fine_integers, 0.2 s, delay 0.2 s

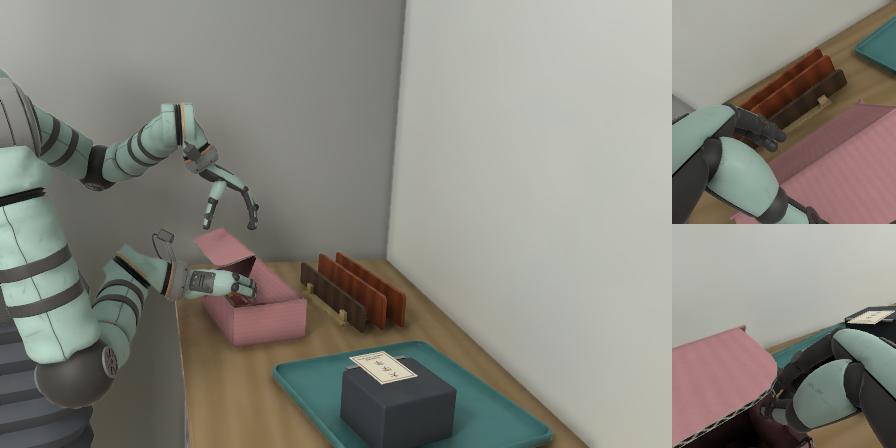R 432 -57 953, 83 32 -45, 44 -87 20, 1, tips 13 30 105, 17 46 105, 4 43 104. L 442 55 1044, -9 -19 -98, -100 2 8, 77, tips 12 5 105, 17 -84 105, 4 -84 106. Base. Camera -22 -1099 1371, 50 83 -25, 86 -50 5
43205,-5717,95301,-24999,-7645,-16056,138,1266,3019,10473,1736,4572,10464,375,4261,10450,44164,5534,104365,20682,-20899,1162,7687,1245,549,10459,1744,-8411,10509,361,-8383,10552,0,0,0

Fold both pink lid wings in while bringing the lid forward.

43200,-5756,95228,-25007,-7657,-16030,0,1063,3635,10268,1794,4333,10447,374,4242,10439,44509,3870,102354,19965,-21531,-179,7674,1256,575,10457,1738,-8411,10510,366,-8399,10552,6,-10,1
